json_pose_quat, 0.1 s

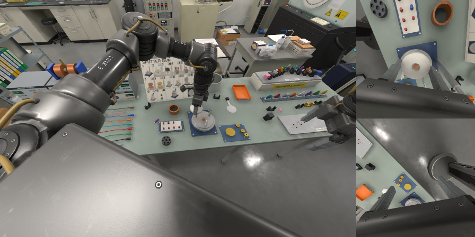R 479 -304 1182, 0 0 -100, -100 -3 0, 110. L 552 113 1027, -1 0 -100, 99 12 -1, 70. Base. Camera 115 29 1547, 51 23 -82, 41 -91 0
{"right": {"position": [0.479, -0.304, 1.182], "rotation": [0.002, -0.719, 0.695, 0.001], "gripper": 0.110}, "left": {"position": [0.552, 0.113, 1.027], "rotation": [0.003, -0.664, -0.748, 0.002], "gripper": 0.070}, "base": [0.000, 0.000, 0.000]}

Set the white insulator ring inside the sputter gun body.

{"right": {"position": [0.479, -0.310, 1.181], "rotation": [0.002, -0.709, 0.705, 0.001]}, "left": {"position": [0.567, 0.074, 1.031], "rotation": [-0.003, -0.696, -0.719, 0.000], "gripper": 0.060}}
